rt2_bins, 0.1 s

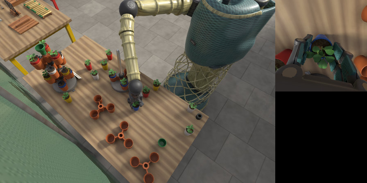R 740 152 83, 0 1 -100, 98 -20 0, 53. Base. Camera 958 610 1129, -23 -45 -86, -89 46 0

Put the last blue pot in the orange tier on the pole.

0 128 128 138 128 128 128 138 128 128 128
